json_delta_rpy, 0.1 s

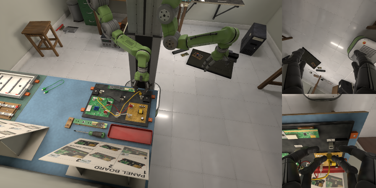R 358 45 78, 37 0 -93, 1 100 1, 44, tips 18 -30 130, 18 30 131, -18 13 145, -18 -13 144. L 126 524 175, -17 20 -96, 35 -90 -25, 126, tips 18 74 147, 18 -74 147, -18 -74 147, -18 74 147. Base. Camera 871 117 825, -55 -8 -83, -15 99 1

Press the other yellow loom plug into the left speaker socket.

{"right": {"position": {"x": 0.0, "y": -0.4, "z": -2.3}}}
